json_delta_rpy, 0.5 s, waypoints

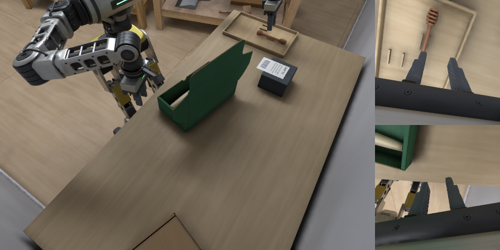R 468 -213 1061, 0 0 -100, 50 -86 0, 30. L 494 498 1000, 19 4 -98, 30 -95 2, 39. Base. Camera 947 -458 1696, -39 37 -84, 69 72 0

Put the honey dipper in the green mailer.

{"right": {"position": {"x": 0.1, "y": -0.1, "z": -0.3}}, "left": {"position": {"x": 0.6, "y": 31.5, "z": -1.9}, "rotation": {"roll": 1.0, "pitch": -0.5, "yaw": -4.9}}}
